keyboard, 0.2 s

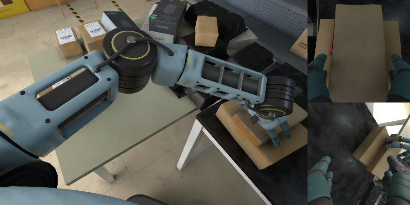R 562 409 165, -49 86 16, -81 -52 27, 112, tips 18 -66 131, 19 66 131, -19 66 131, -19 -66 131. L 346 472 260, 44 87 23, 45 0 -89, 112, tips 19 72 128, 19 -72 128, -19 -76 125, -19 75 126. Camera 600, 0 82 57, 100 0 0

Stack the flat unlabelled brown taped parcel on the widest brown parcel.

L> thumb 0 -1 1 index 0 3 2 middle 0 4 4 ring 0 -4 3
